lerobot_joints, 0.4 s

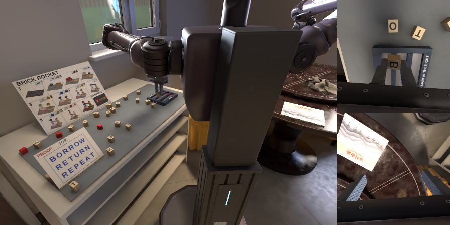R joints -4 130 -4 105 -70 36 112, 399 -467 278, 0 0 -100, 0 100 0, 110. L joints 100 43 -114 91 -73 6 98, 515 242 90, 0 1 -100, 64 77 1, 25. Torso joints 686. Base. Camera -506 201 582, 84 -2 -53, -3 -100 -1
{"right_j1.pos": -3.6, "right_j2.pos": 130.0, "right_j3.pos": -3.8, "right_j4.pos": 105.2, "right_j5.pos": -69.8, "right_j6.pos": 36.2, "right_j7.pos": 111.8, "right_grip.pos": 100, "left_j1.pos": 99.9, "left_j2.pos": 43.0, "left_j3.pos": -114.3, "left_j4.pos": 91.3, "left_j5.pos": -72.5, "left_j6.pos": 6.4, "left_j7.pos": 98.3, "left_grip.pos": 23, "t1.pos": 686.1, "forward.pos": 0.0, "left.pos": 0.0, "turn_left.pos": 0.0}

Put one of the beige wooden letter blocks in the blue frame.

{"right_j1.pos": -3.6, "right_j2.pos": 129.9, "right_j3.pos": -3.9, "right_j4.pos": 105.3, "right_j5.pos": -69.7, "right_j6.pos": 36.1, "right_j7.pos": 111.9, "right_grip.pos": 100, "left_j1.pos": 99.8, "left_j2.pos": 40.6, "left_j3.pos": -114.2, "left_j4.pos": 91.8, "left_j5.pos": -71.8, "left_j6.pos": 6.8, "left_j7.pos": 105.4, "left_grip.pos": 0, "t1.pos": 687.2, "forward.pos": 0.0, "left.pos": -0.1, "turn_left.pos": 0.0}
